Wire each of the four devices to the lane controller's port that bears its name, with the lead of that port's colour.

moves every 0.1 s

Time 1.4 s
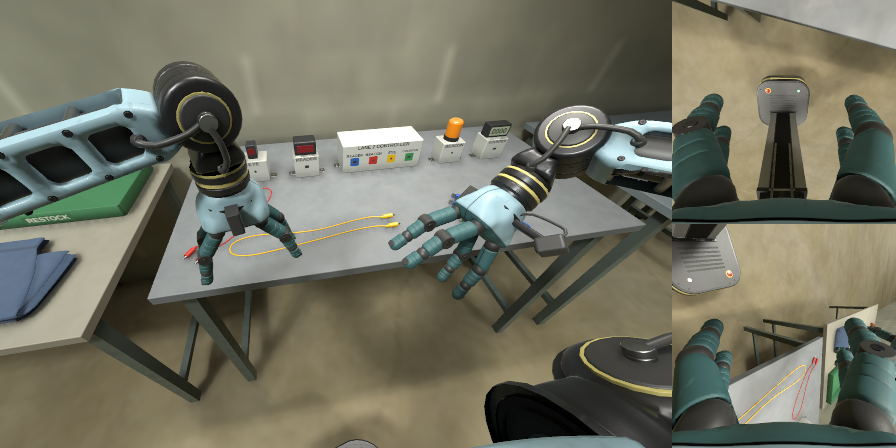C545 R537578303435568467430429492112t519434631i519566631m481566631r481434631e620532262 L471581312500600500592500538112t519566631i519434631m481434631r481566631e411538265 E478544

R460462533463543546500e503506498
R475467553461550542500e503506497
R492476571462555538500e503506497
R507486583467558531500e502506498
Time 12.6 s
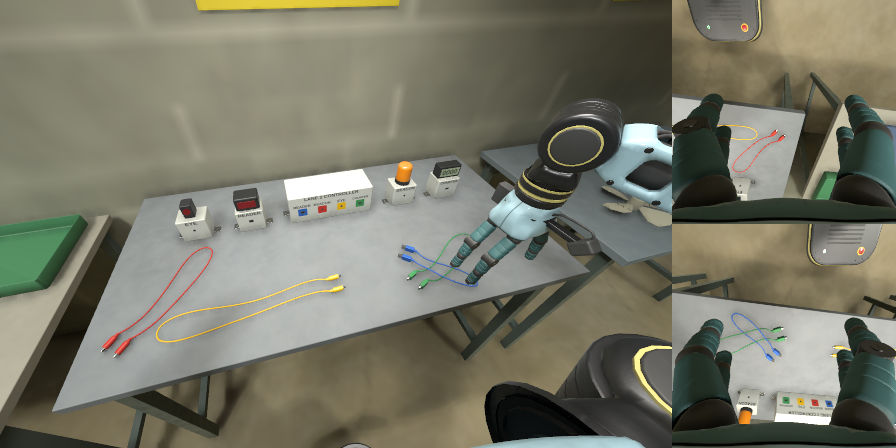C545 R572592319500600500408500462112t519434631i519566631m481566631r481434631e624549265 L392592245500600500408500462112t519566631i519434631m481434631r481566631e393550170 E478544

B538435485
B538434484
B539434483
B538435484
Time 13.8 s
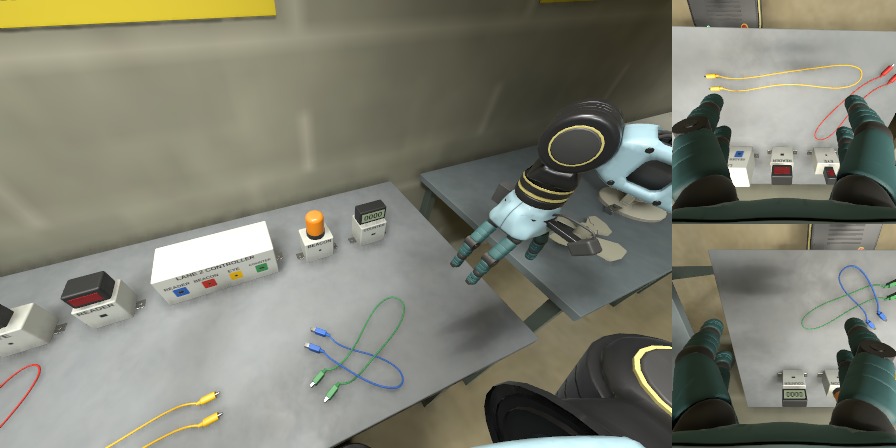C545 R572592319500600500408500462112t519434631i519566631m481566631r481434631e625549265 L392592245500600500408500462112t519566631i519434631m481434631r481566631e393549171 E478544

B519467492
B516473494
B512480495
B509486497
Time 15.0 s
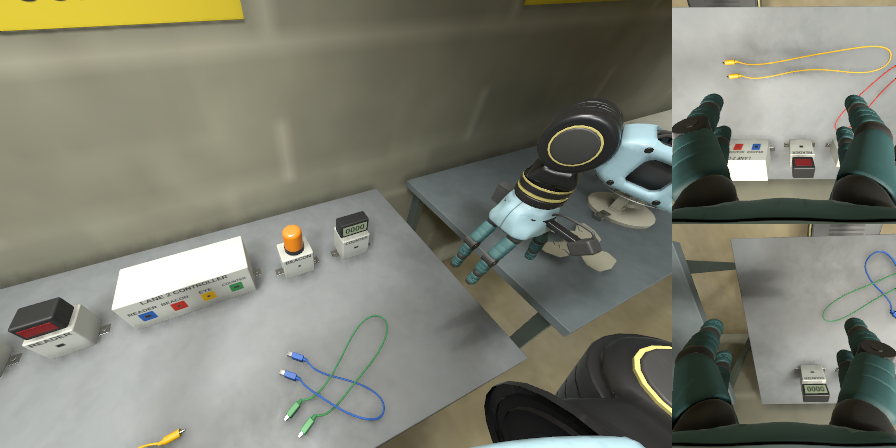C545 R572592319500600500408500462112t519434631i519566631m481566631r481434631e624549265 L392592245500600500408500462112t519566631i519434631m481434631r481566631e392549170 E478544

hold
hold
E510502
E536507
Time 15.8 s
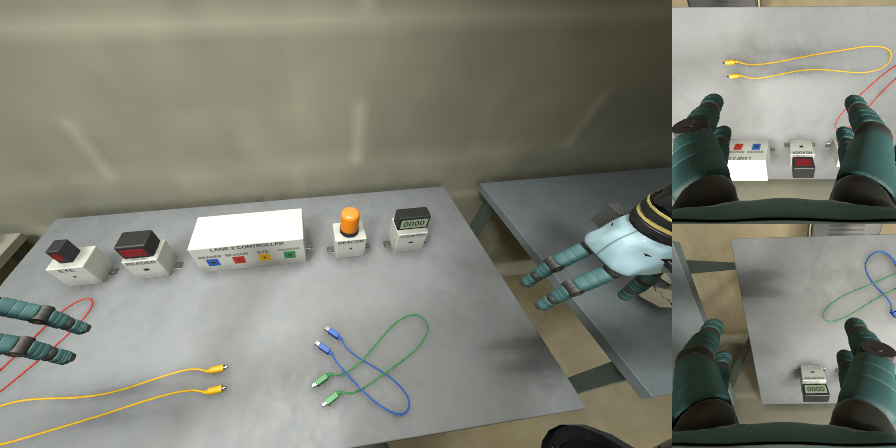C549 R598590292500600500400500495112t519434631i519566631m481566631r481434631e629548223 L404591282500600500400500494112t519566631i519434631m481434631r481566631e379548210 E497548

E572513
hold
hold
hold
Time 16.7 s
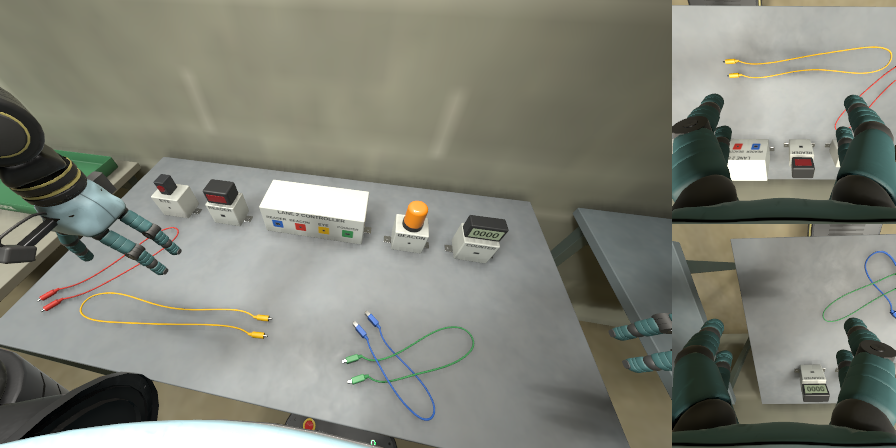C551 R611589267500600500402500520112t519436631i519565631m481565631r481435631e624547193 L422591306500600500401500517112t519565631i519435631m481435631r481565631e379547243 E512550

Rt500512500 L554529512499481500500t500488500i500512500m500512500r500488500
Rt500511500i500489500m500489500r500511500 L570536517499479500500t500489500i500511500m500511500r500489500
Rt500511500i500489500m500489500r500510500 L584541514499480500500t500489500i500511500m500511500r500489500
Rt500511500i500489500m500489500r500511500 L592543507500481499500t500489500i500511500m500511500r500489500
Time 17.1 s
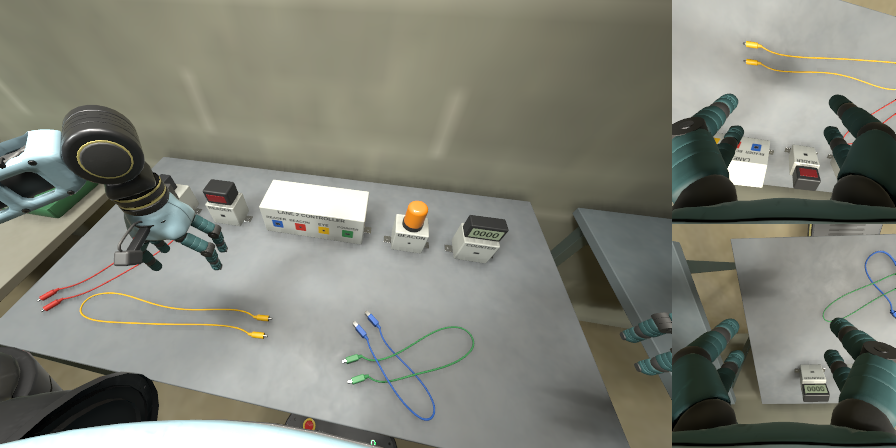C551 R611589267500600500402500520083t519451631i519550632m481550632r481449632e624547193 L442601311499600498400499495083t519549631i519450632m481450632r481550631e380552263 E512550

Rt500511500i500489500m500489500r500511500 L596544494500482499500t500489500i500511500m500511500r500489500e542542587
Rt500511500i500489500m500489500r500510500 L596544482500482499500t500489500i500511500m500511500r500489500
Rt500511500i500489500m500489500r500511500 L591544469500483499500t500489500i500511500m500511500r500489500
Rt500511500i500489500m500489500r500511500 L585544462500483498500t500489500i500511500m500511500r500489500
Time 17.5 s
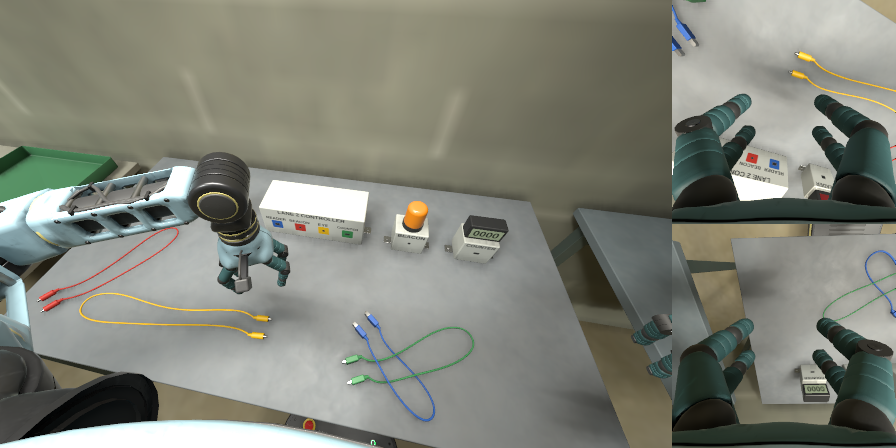C551 R611590267500600500402500520056t519465632i519537632m481537632r481462632e624547192 L470615306499600498403498477056t519535631i519463632m481463632r481538632e394566289 E512550

Rt500512500i500489500m500489500r500511500 L579545461500483498500t500488500i500511500m500511500r500488500
Rt500512499i500488499m500488499r500512499 L576546465500483498500t500488500i500512500m500512500r500488500
Rt500506499i500488499m500488499r500513499 L576547472500483498500t500494499i500512499m500512499r500488499
Rt500506500i500494500m500494500r500506500 L578549479500483498500t500494499i500506499m500506499r500494499e577538520
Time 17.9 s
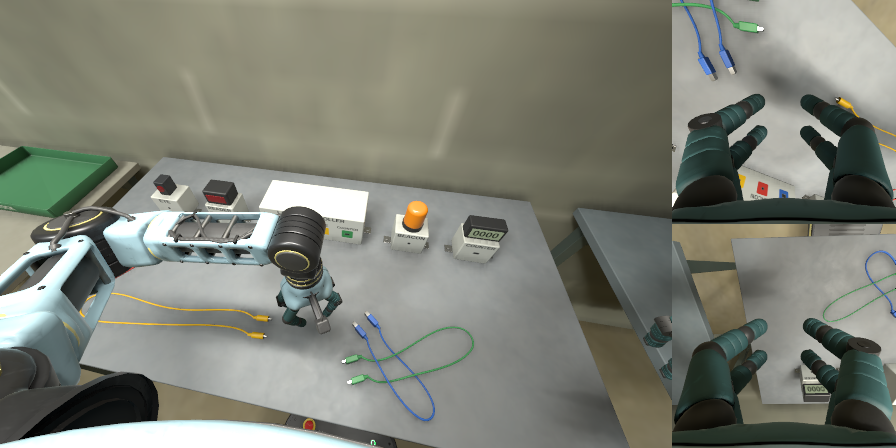C551 R611590267500600500402500520031t519477631i519524631m481524631r481475631e624547192 L494629297500600497408499460031t519523631i519476631m481476631r481524631e415580301 E512550

Ri500495500m500495500r500505500 L579551483500482498500t500496500i500506500m500506500r500494500e578537511
Rt500503499i500495499m500495499r500505499 L577552486500481498500t500492498i500511497m500511497r500489497e575534502
Rt500512495i500480493m500480493r500520493 L566550489500481499500t500499500i500503500m500503500r500497500e563531494
Rt500504499i500494499m500494499r500506499 L552545491500482498500t500492498i500512496m500512496r500488496e549525490
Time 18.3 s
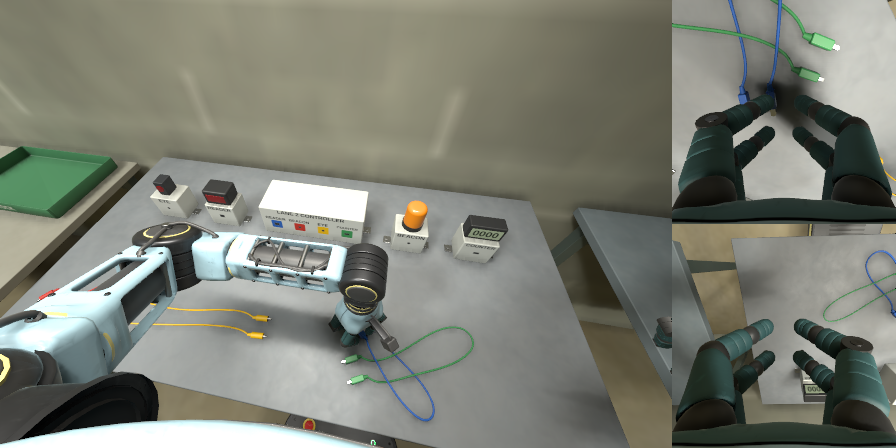C551 R611590267500600500402500520012t519486629i519513628m481513628r481487628e623547192 L516645293501600496418499443019t519518630i519483630m481483630r481517630e438591304 E512550

Rt500509498i500487496m500487496r500513496 L532532494501487498500t500503501i500498501m500498501r500503501
Rt500494503i500508503m500508503r500492503 L516519497t500503501i500497501m500497501
Lr500506502
L500503500500499499500
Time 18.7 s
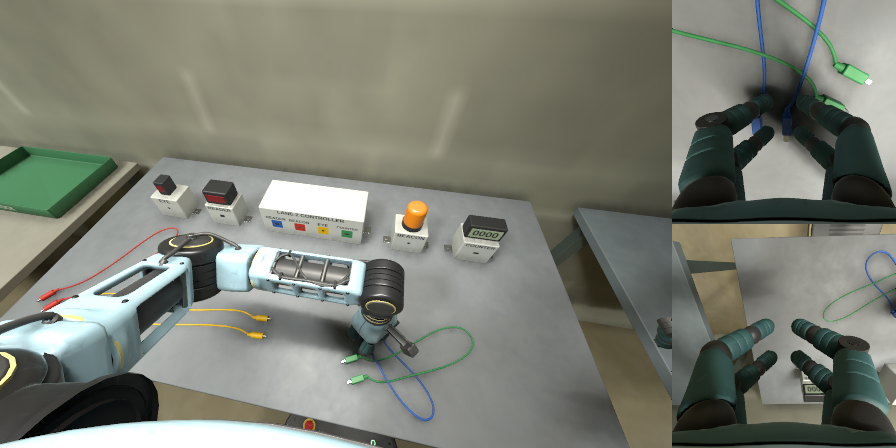C551 R611590267500600500402500520015t519483631i519515630m481515630r481485630e623547192 L523651292502600497423500436021t519519631i519482631m481482631r481519631e445595302 E512550

hold
hold
L496507499500507500500
L492513499500512500500
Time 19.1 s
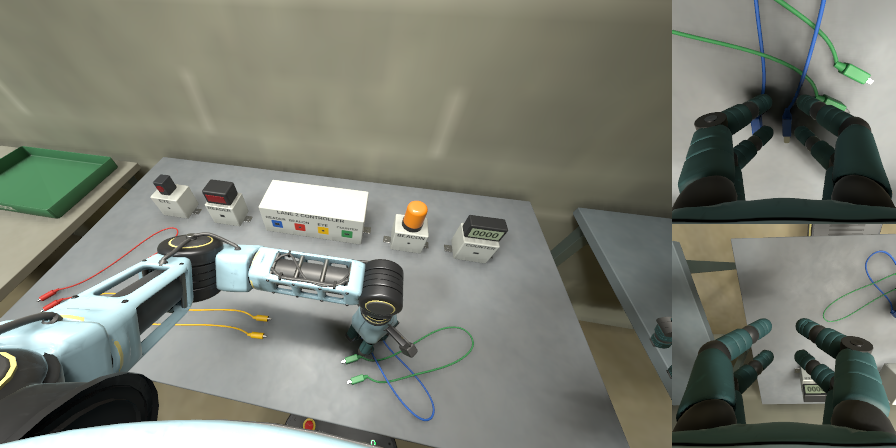C551 R611590267500600500402500520022t519481631i519519631m481519631r481481631e623547192 L523652292503600497423500436023t519520631i519481631m481481631r481519631e445595302 E512550

L492518499500512500500
L494518499
L497515500
L498511500
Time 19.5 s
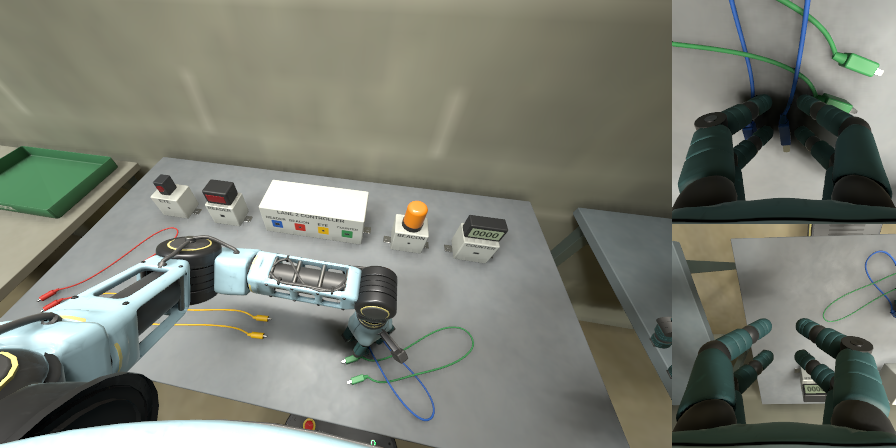C551 R611590267500600500402500520022t519481631i519519631m481519631r481481631e623547192 L521657292502600496417500445023t519520631i519481631m481481631r481519631e444596301 E512550

hold
hold
L499501499
hold
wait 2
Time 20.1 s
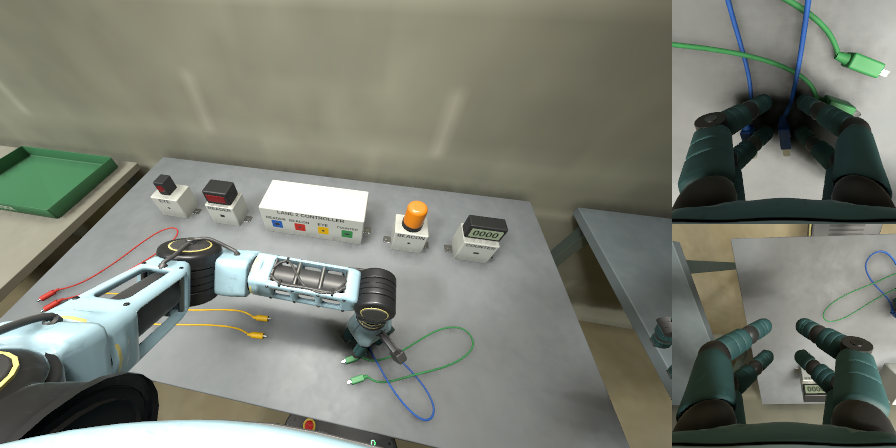C551 R611590267500600500402500520022t519481631i519519631m481519631r481481631e623547192 L521659292502600496417500445023t519520631i519481631m481481631r481519631e444596301 E512550

hold
hold
L498500498
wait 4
Lt500495500i500504500m500504500r500496500
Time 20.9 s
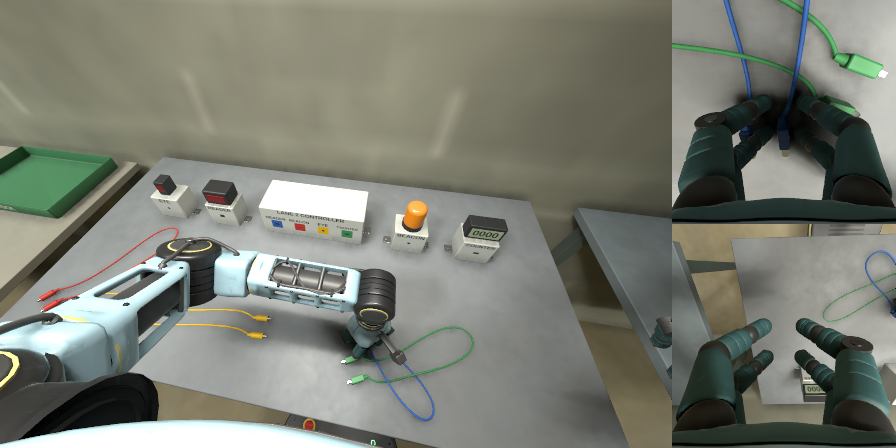C551 R611590267500600500402500520022t519481631i519519631m481519631r481481631e623547192 L521659292502600496417500445022t519519631i519481631m481481631r481519631e444596301 E512550

hold
Lt500495500i500504500m500504500r500495500
Lt500495500i500504500m500504500r500495500
Lt500495500i500504500m500504500r500496500
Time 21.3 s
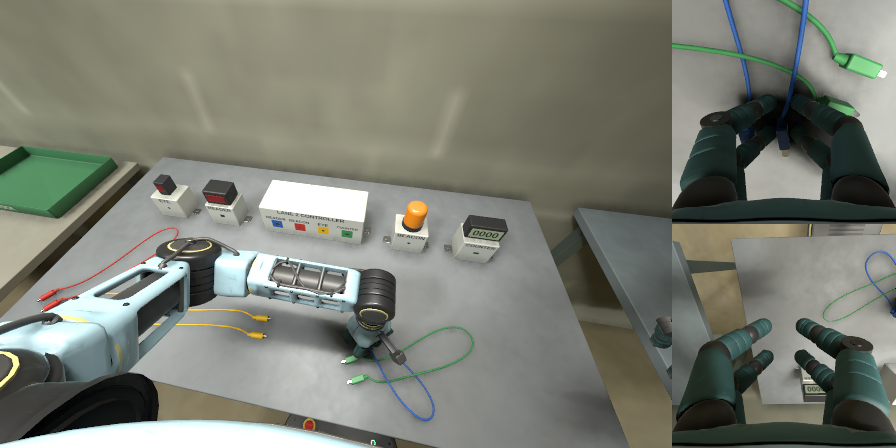C551 R611590267500600500402500520022t519481631i519519631m481519631r481481631e623547192 L521659292502600496417500445011t519513631i519486631m481485631r481514631e444596301 E512550

Lt500495500i500504500m500504500r500496500
Lt500495500i500504500m500504500r500495500
Lt500495500i500504500m500499500r500501500
Lt500495500i500504500r500501500
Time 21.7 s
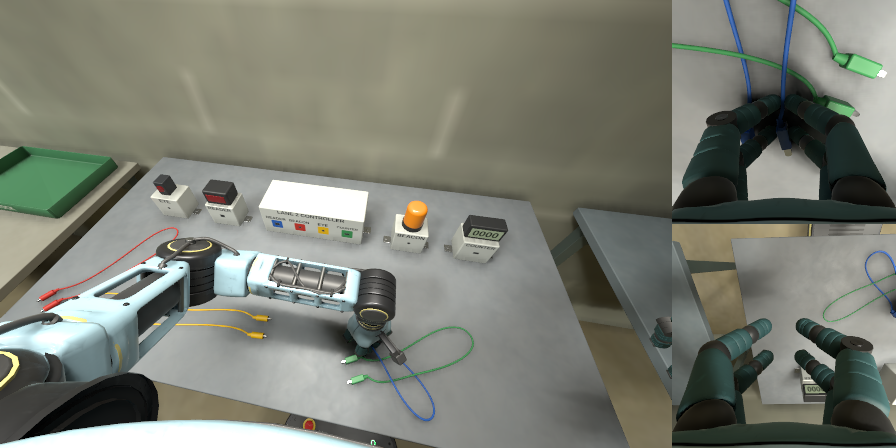C551 R611590267500600500402500520022t519481631i519519631m481519631r481481631e623547193 L521658292502600497417500445002t519508632i519489631m481486631r481513631e444596301 E512550

Lt500494500i500504500
Lt500494499i500505500
Lt500493499i500506499
Lt500490495i500513494m500511496r500489496
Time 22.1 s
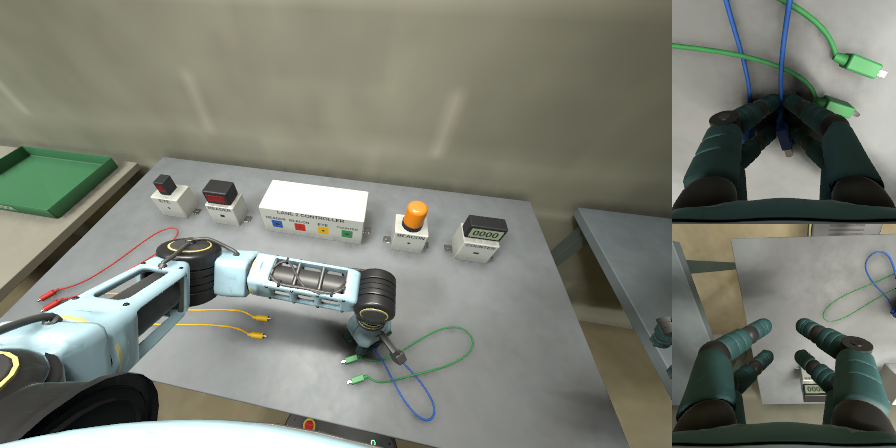C551 R611590267500600500402500520022t519481631i519519631m481519631r481481631e623547192 L521658292502600496417500445001t519506633i519489632m481485631r481513631e444596301 E512550

Lt500475485i500534478m500532482r500468481
L499500500t500465472i500547457m500545463r500455462
Lt500462467i500549450m500547456r500454455
Lt500463468
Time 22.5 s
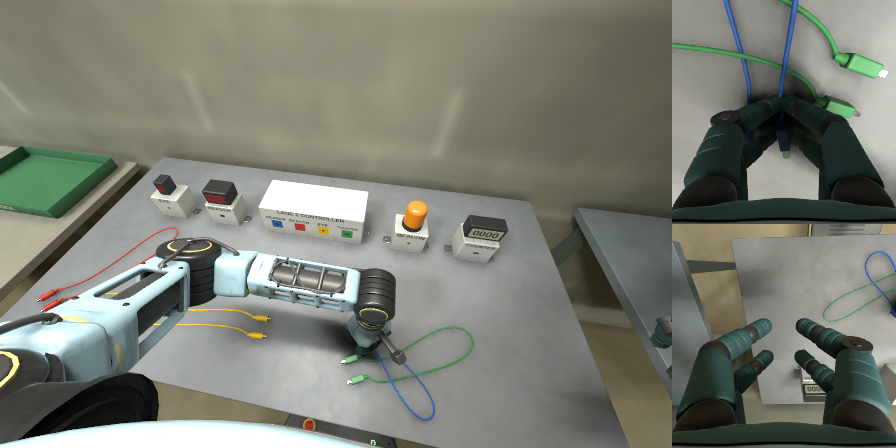C551 R611590267500600500402500520022t519481631i519519631m481519631r481481631e623547192 L521659292502600496417500445000t518503631i519493630m481488630r481509630e443596300 E512550

Lt500465470i500546453r500455456
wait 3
L499487496500499500500
L499474493500496500500
L497459486500493500500
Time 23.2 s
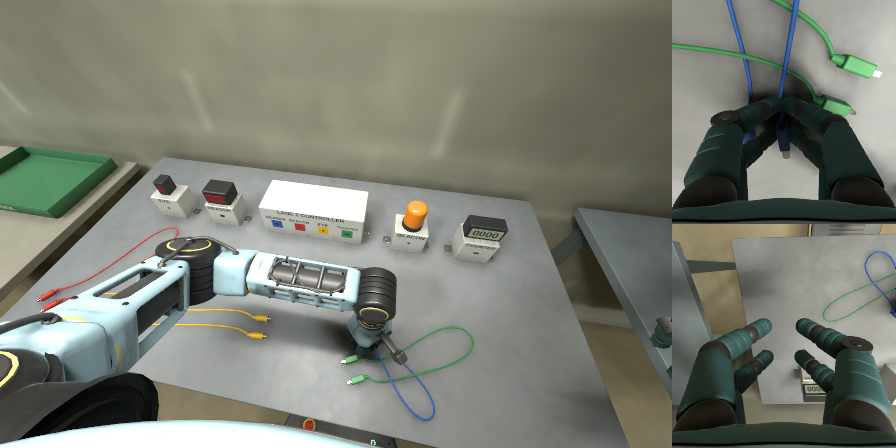C551 R611590267500600500402500520022t519481631i519519631m481519631r481481631e623547192 L521657291502600496417500444000t518503631i519493630m481488630r481509630e443596301 E512550

L493452480500489500500
L487452472500486500500
L481457465500482500500
L473469459500479500500
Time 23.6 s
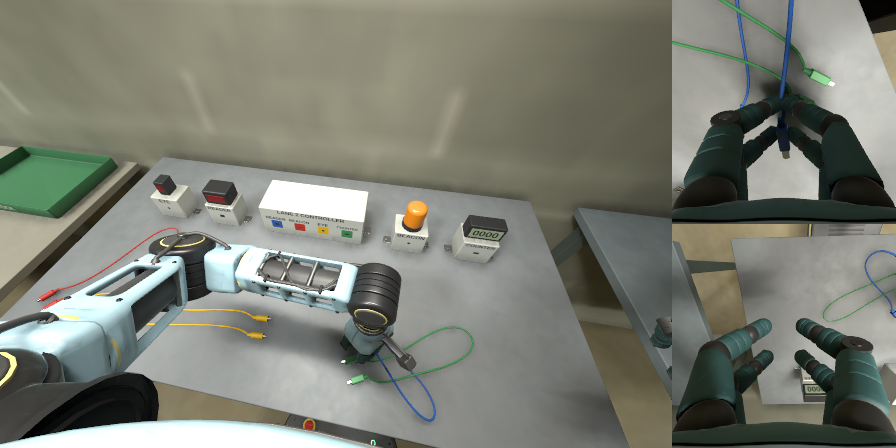C551 R611590267500600500402500520022t519481631i519519631m481519631r481481631e623547192 L519643285503600497424500435000t518503631i519493630m481488630r481509630e442594302 E512550

L467483456500477501500e484509492
L463502456500476501500
L463518459500477501500
L466534466499479501500
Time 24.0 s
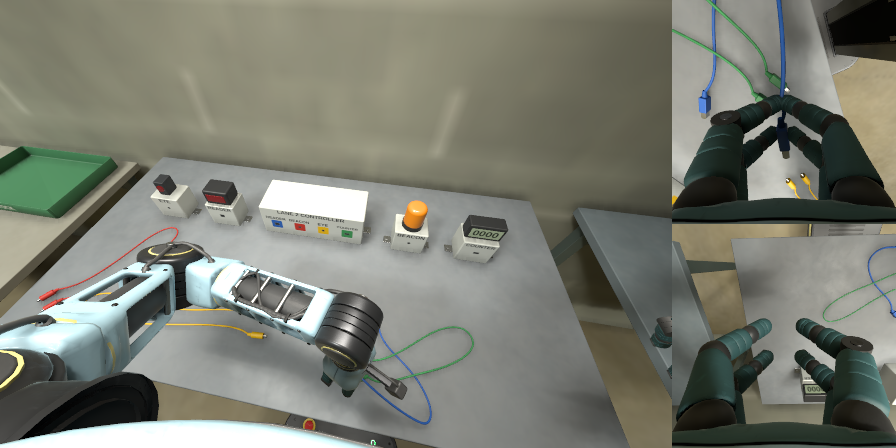C551 R611589267500600500402500520022t519481631i519519631m481519631r481481631e623547193 L508639271504600498444501417000t518503631i519493630m481488630r481509630e436598298 E512550

L470543474499483500500
L477545483499487500500
L483541490500491500500
L489532495500494500500
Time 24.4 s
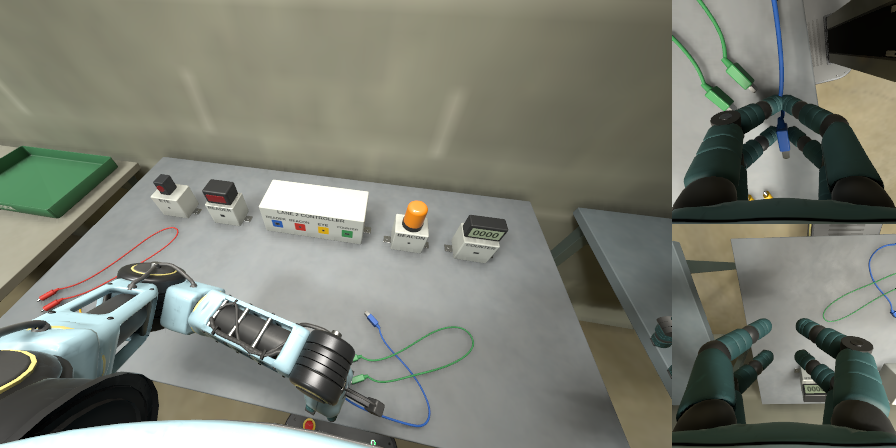C551 R611589267500600500402500520022t519481631i519519631m481519631r481481631e624547193 L501652265504600498458500409000t518503631i519493630m481488630r481509630e427602292 E512550

L494522497
L497513499
hold
hold
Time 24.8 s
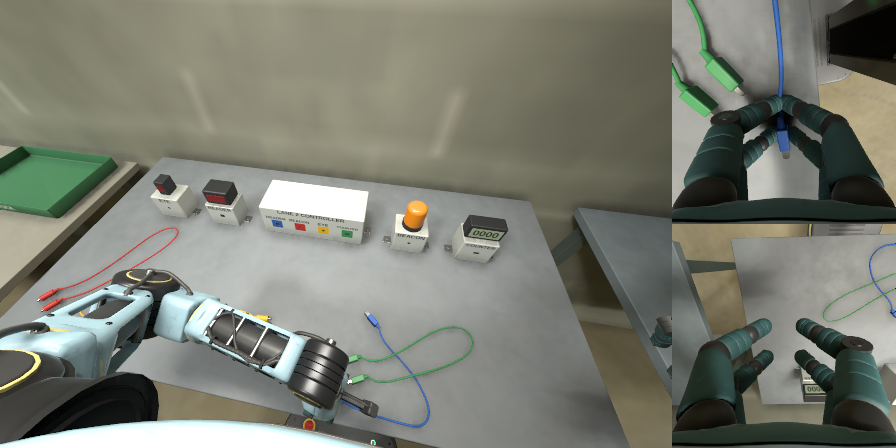C551 R611589267500600500402500520022t519481631i519519631m481519631r481481631e624547193 L500658265504600498460500408000t518503631i519493630m481488630r481509630e425603290 E512550

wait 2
Lt500466471i500545454m500546457r500455457
Lt500475481i500537469m500538471r500463471
Lt500497495i500512492m500515492r500487492
Lt500515500i500490500m500495500r500507500
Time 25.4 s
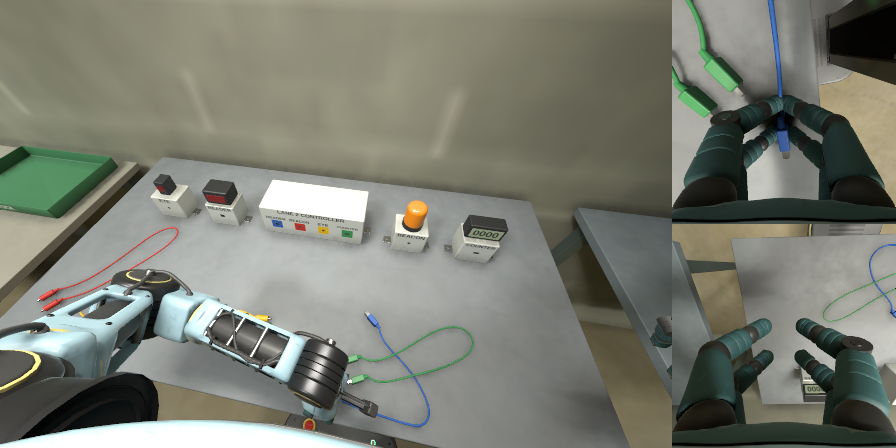C551 R611589267500600500402500520022t519481631i519519631m481519631r481481631e624547193 L500658265504600498460500408000t518505630i519494630m481488630r481510630e425603290 E512550

Lt501516501i500486501m500492501r500510501
Lt500516501i500484502m500491501r500511501
Lt500508500i500491501r500507501
Lt500501500i500497500m500498500r500502500
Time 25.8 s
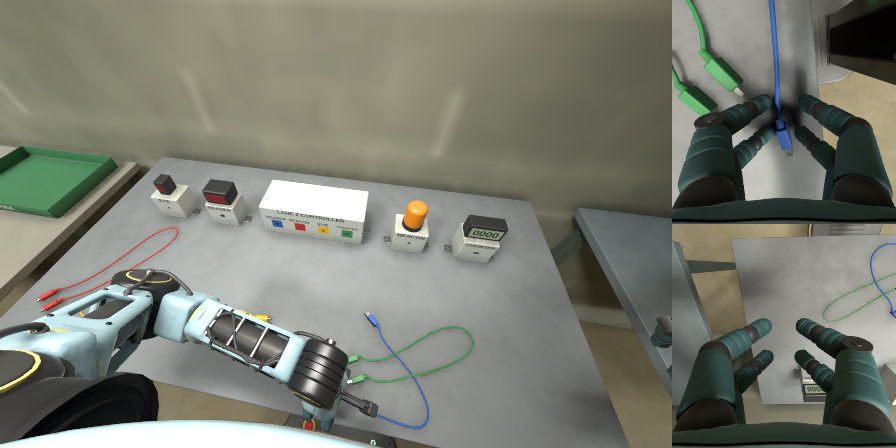C551 R611589267500600500402500520022t519481631i519519631m481519631r481481631e624547193 L500658265504600498460500408024t519521631i519481631m481481631r481519631e425603290 E512550

hold
Li500501500m500501500r500499500
Lt500499500
L499499499
L499497499
L499489499
L499480499
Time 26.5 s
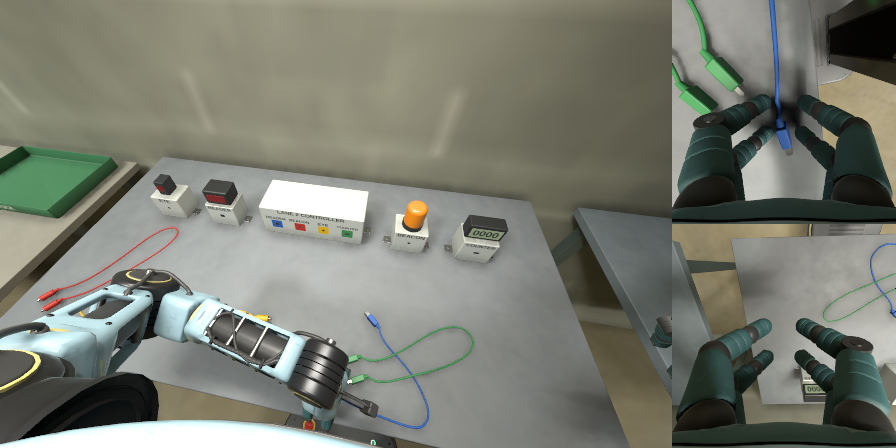C551 R611589267500600500402500520022t519481631i519519631m481519631r481481631e624547193 L500657265504600498460500408024t519520631i519480631m481480631r481520631e425603290 E512550

L499469499e505493509
L499463499
L498469499
hold
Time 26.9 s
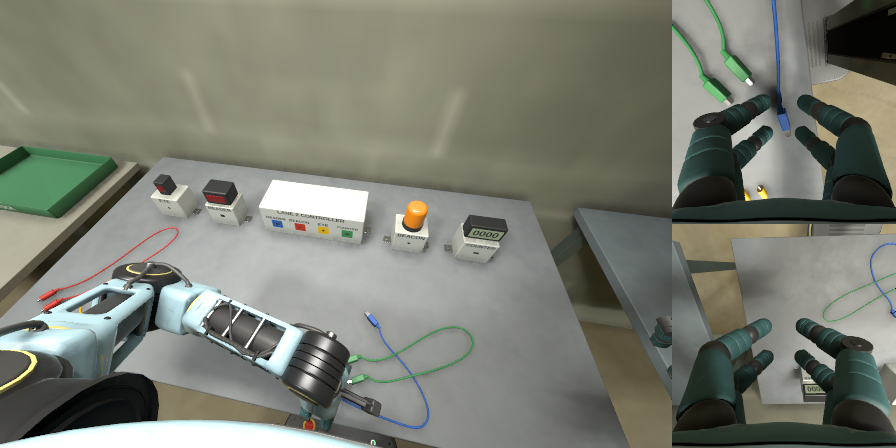C551 R611590267500600500402500520022t519481631i519519631m481519631r481481631e624547193 L500648264504600498460500408024t519520631i519480631m481480631r481520631e426601292 E512550

hold
hold
hold
hold
Rt500501500 L501487511500509500500
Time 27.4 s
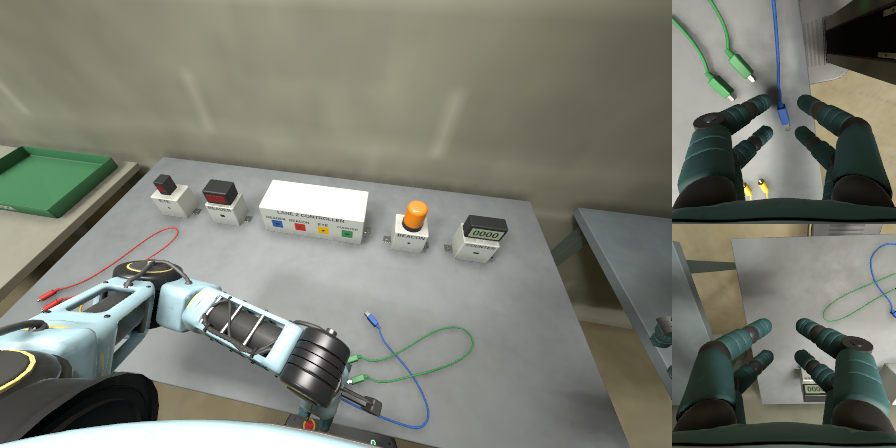C551 R611590267500600500402500520022t519481631i519519631m481519631r481481631e624547193 L500646264504600498460500408024t519520631i519480631m481480631r481520631e427601293 E512550

R497500499500498500500t500506498i500492498m500492498r500508498 L501476524500519500500
R489504501500488502500t500502500i500498500m500498500r500502500 L492469544501528501500
R478511506500475503500t500507498i500490497m500490497r500511497 L478470560501532501500
R463522518499463505500t500499500i500500501m500500501r500500501 L457474572501533501500
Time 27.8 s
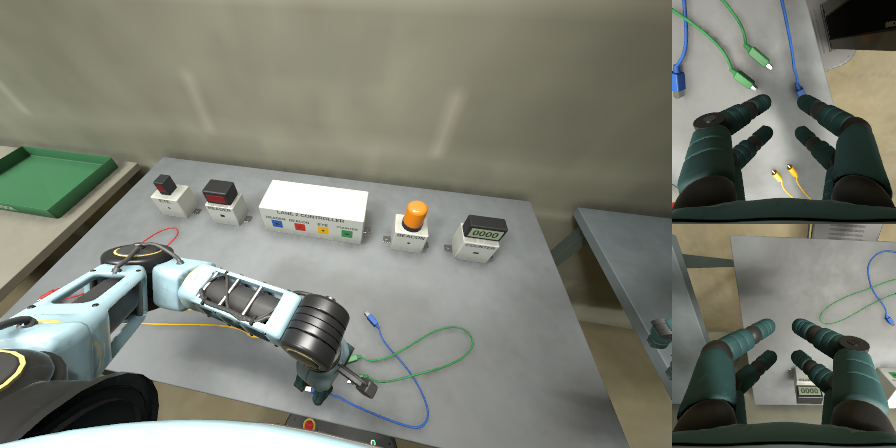C551 R609591267499600500401499511014t519485630i519515630m481515630r481485630e624547194 L498639275502600498440500420024t519520631i519480631m481480631r481520631e424594298 E512550

R449531529499455506500t500498501i500502501m500502501r500498501 L438478576501532500500
R435539535498452506500 L418482573501531500500
R425542536498453506500 L404485566501531500500
R416544529497455506500 L394487552501530501500
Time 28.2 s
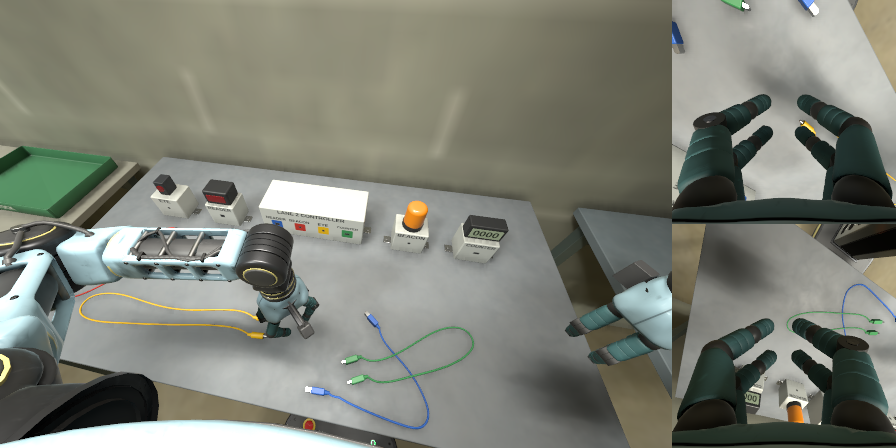C551 R592601277494600495407493464017t519483631i519516631m481516631r481484631e630552211 L477633297502600497417500444024t519520631i519480631m481480631r481520631e400576291 E512550

R410545520497457505500 L389489536502530501500
R408545507496458505500e487543591 L392490520502531501500
R408546498496458504500e476543588 L398491506502532501500
R411546496496459504500 L409492495502533501500
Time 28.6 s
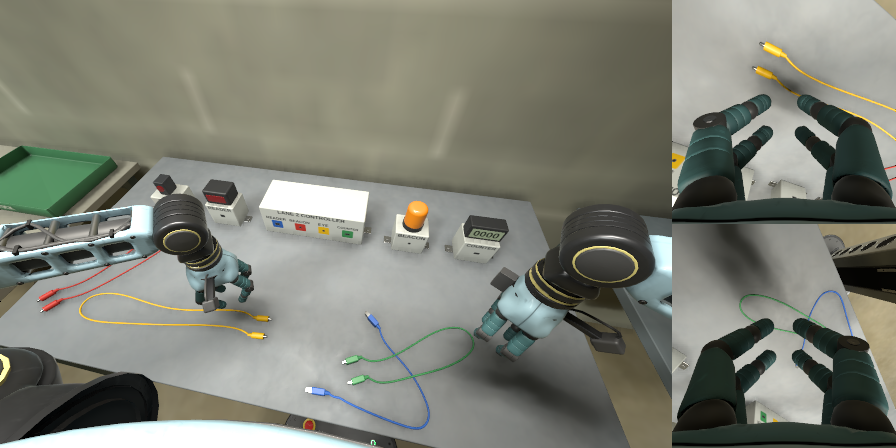C551 R566615281493599487433486427017t519483631i519516631m481516631r481484631e628565239 L445630307502600498404501473024t519520631i519480631m481480631r481520631e382558267 E512550

R415547500496459503500 L421493489502534501500
R418548506495458503500 L438495491502534501500e496471448
R419550511495457502500 L453496496501532502500e499482466
R421552514494455501500 L471498500501523501500
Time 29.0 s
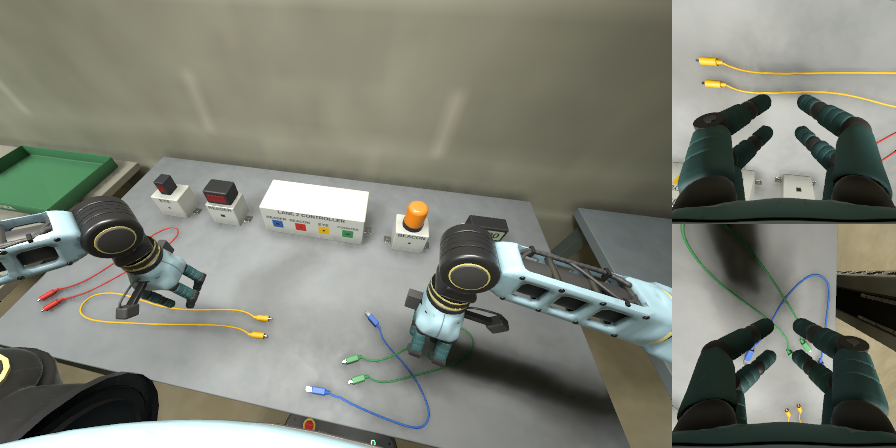C551 R541630282497598479471479407017t519483631i519516631m481516631r481484631e612578264 L424628305501600500400501508024t519520631i519480631m481480631r481520631e379546248 E512550

R424553514494454501500 L485499500500514501500
R437550512495456500500
R454543508496461500500
R473529504498472500500
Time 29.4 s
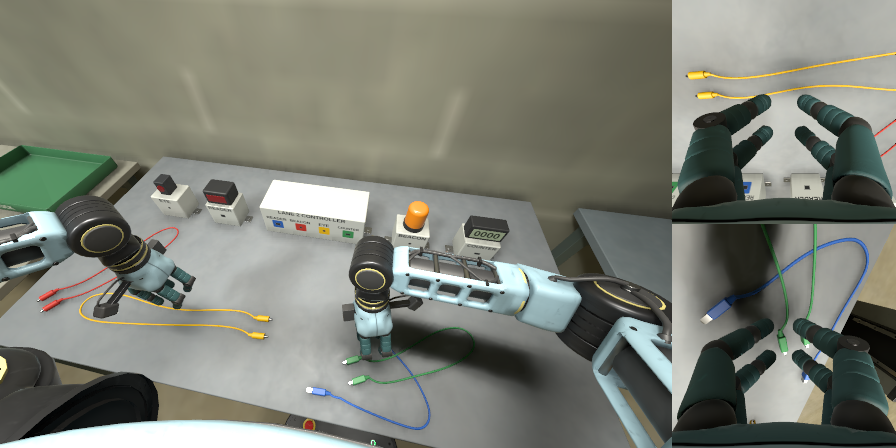C551 R520645286509596473515472405017t519483631i519516631m481516631r481484631e589586278 L420628305500600500402500520024t519520631i519480631m481480631r481520631e379545246 E512550

hold
hold
hold
hold
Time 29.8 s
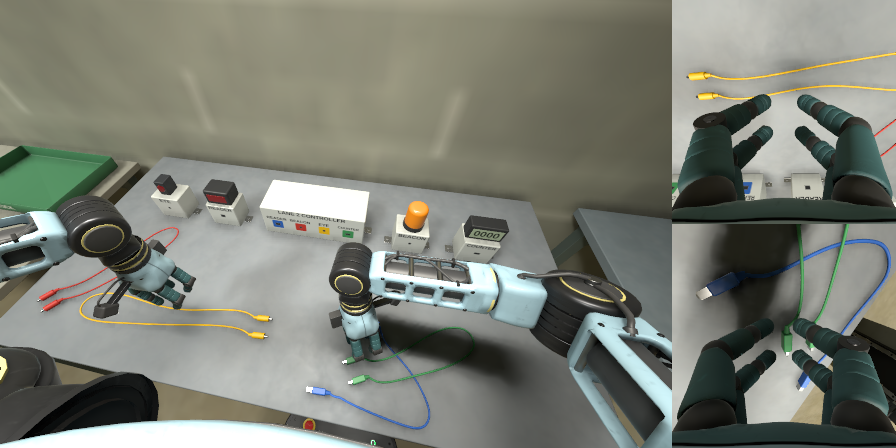C551 R517649287512596474528471409017t519483631i519516631m481516631r481484631e583587279 L420628305500600500402500520024t519520631i519480631m481480631r481520631e379545246 E512550

hold
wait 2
R502500499 L501499499
L502499499
R502500499
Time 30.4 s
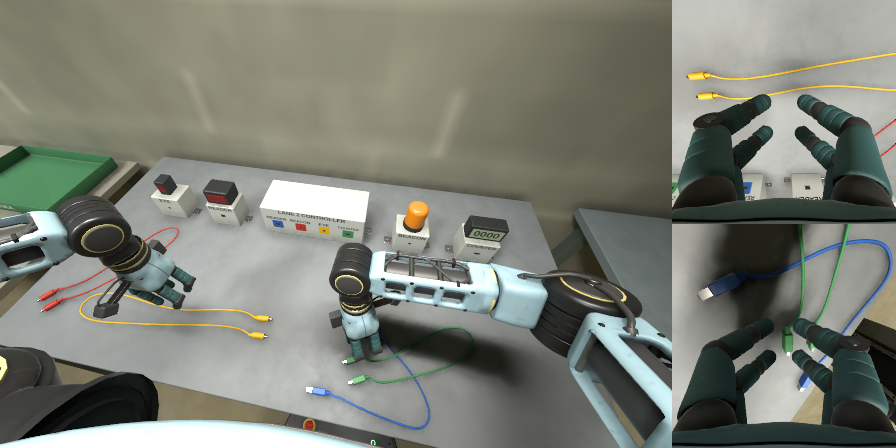C551 R517649287512596474528471408017t519483631i519516631m481516631r481484631e583587279 L420628305500600500402500520024t519520631i519480631m481480631r481520631e379545246 E512550

hold
hold
R502508497500501500500
R503515496499503499500
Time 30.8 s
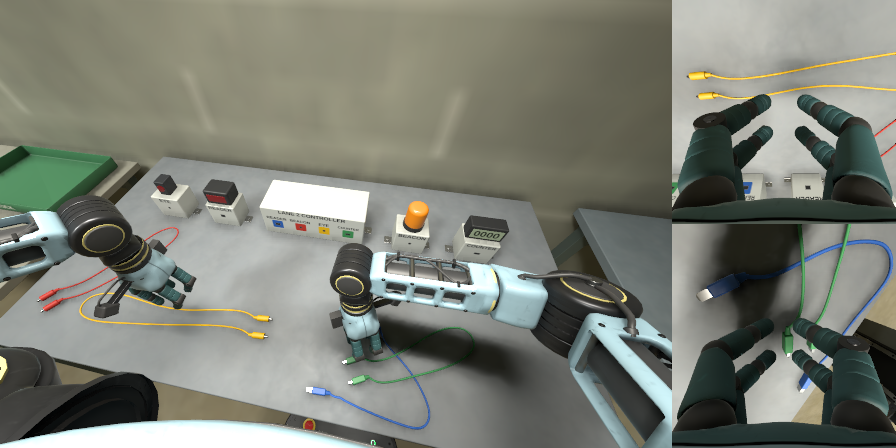C551 R517650287512596474528471408017t519483631i519516631m481516631r481484631e583587279 L420628305500600500402500520024t519520631i519480631m481480631r481520631e379545246 E512550

R503519495
R502518496500502500500
R501515498500501500500
R501513499499500500500
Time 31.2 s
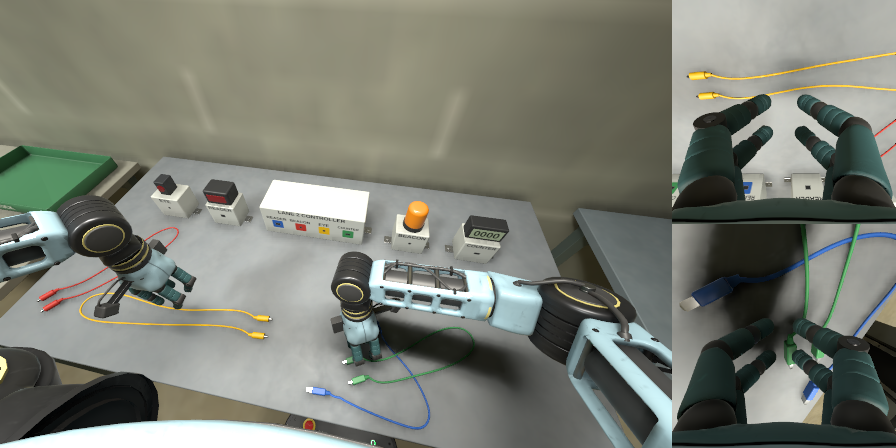C551 R518656286512595473526470408017t519483631i519516631m481516631r481484631e583589278 L420628305500600500402500520024t519520631i519480631m481480631r481520631e379545246 E512550

R501509497498500500500
R502505494
R503504491 L501499499
R503504489501500500500
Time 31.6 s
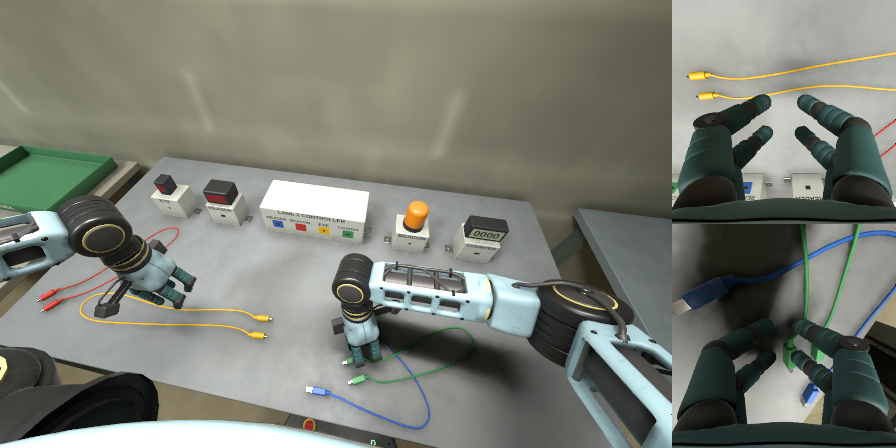C551 R518657285512595471526469409017t519483631i519516631m481515630r481484631e583590278 L420628305500600500402500520024t519520631i519480631m481480631r481520631e379545246 E512550

R504504488503500500500m500502502
R504504488506500501500m500502502
R504503489510500502500
R503502490514500503500m500498500
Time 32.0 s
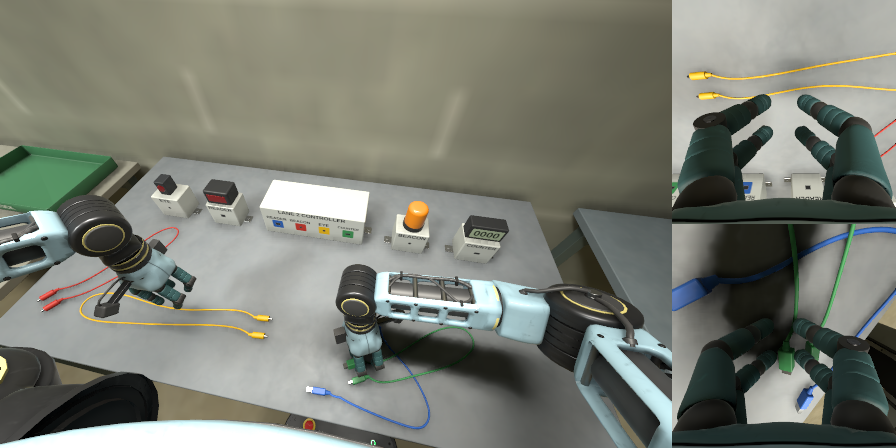C551 R519658282511596475526473407017t519483631i519516631m481519632r481484631e586591276 L420628305500600500402500520024t519520631i519480631m481480631r481520631e379545246 E512550

R503503490516500504500m500498500
R503503490517500505500
R503504492516500505500m500499499r500498501
R502504494514500504500m500499499
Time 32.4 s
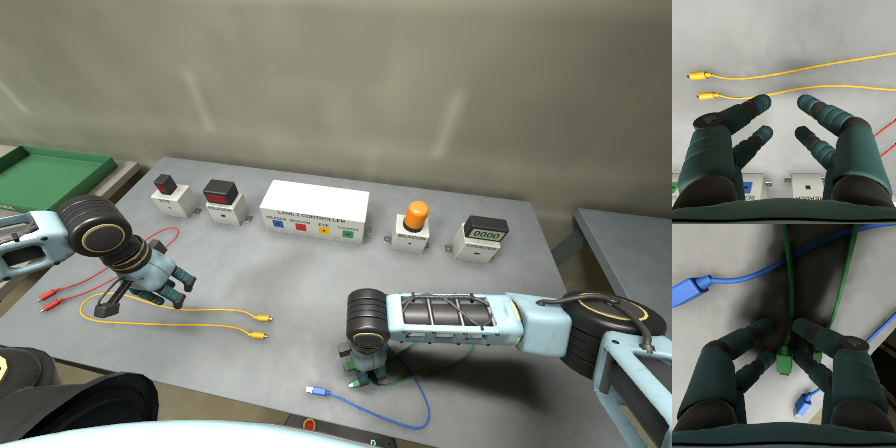C551 R519659280505600494527493404017t519483631i519516631m481517631r481484631e591591274 L420628305500600500402500520024t519520631i519480631m481480631r481520631e379545246 E512550

R501503497510500503500
R501503498506500501500
hold
hold
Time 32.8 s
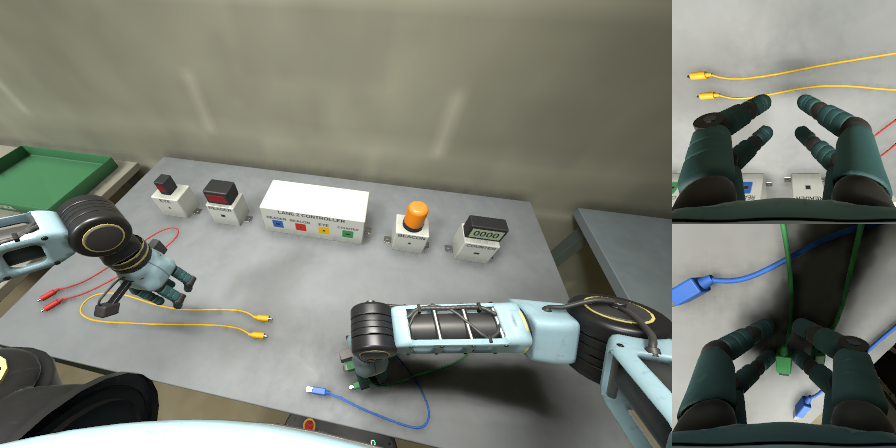C551 R519659280503600501527500404017t519483631i519516631m481517631r481484631e593591273 L420628305500600500402500520024t519520631i519480631m481480631r481520631e379545247 E512550

Rr500498501
hold
Rt500506500i500495500m500496501r500503501
Rr500504501
Rt500506499r500504500
